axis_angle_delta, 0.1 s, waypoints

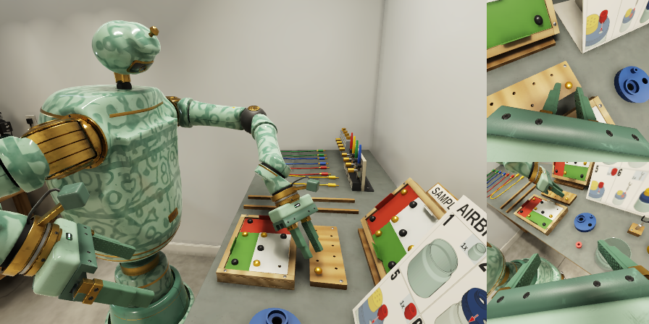R 292 -384 198, 53 52 -67, 70 -72 -1, 110. L 563 -120 65, 46 -40 -80, -65 -76 0, 28. Base. Camera 542 -675 474, -21 92 -32, 98 20 -7

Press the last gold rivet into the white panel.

right position: 0.0 0.0 0.0; rotation: 0.68 -0.43 0.60 0.1
left position: 1.4 -1.8 -1.8; rotation: -0.33 -0.45 -0.83 1.5; gripper: 2.9
base: 0.0 0.0 0.0
